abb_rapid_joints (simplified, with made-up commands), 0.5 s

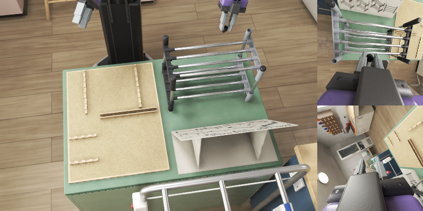R joints 155 15 68 132 -61 -108 -100, 414 -64 413, 86 -30 -42, -34 29 -90, 32. L joints 118 115 91 122 -40 -121 56, 352 481 335, 34 -12 -93, 5 -99 15, 22. Torso joints 795. Base. Camera 1256 228 1357, -47 0 -88, -2 100 1
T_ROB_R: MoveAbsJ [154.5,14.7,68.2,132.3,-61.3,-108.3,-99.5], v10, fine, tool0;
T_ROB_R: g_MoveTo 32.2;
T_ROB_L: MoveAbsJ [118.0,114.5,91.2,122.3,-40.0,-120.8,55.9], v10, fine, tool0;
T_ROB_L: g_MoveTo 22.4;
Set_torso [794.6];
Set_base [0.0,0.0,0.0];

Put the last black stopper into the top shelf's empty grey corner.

T_ROB_R: MoveAbsJ [154.5,14.6,68.1,132.4,-61.4,-108.2,-99.4], v10, fine, tool0;
T_ROB_L: MoveAbsJ [119.3,122.3,89.4,112.5,-47.8,-128.2,40.6], v300, fine, tool0;
T_ROB_L: g_MoveTo 0.5;
